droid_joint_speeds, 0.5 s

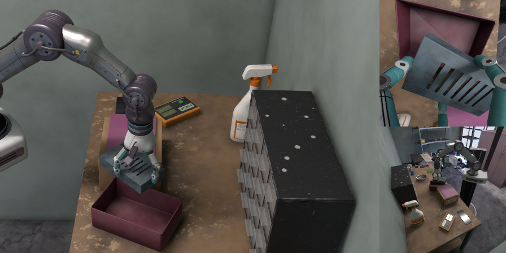R joints 60 41 84 54 -151, 269 -368 166, 0 0 -100, -1 100 0, 91, tips 0 -50 124, 46 27 123, -47 27 123. Torso joints 705. Camera -407 -1090 1056, 61 51 -61, 68 -73 6

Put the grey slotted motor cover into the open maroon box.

[0.15, 0.26, -0.17, -0.09, -0.58, 0.36, 0.000, 0.000, 0.000, 0.000, 0.000, 0.000, 0.000, 0.000, 0.000, 0.000]
